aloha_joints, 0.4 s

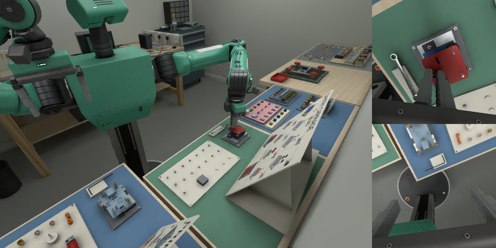R joints 125 46 -79 121 -49 106 -97, 363 -177 341, 0 0 -100, 0 -100 0, 110. L joints 121 83 -121 129 92 -88 113, 412 398 69, 1 1 -100, 93 -37 0, 7. Torso joints 556. Camera 891 -115 556, -71 40 -58, 52 85 -5
[2.113, 1.443, -2.109, 2.253, 1.612, -1.528, 1.979, 0.06, 2.187, 0.810, -1.385, 2.120, -0.852, 1.846, -1.685, 1.00, 0.556]

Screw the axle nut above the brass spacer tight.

[2.151, 1.443, -2.147, 2.251, 1.621, -1.520, 1.034, 0.00, 2.188, 0.809, -1.385, 2.118, -0.851, 1.847, -1.686, 1.00, 0.556]
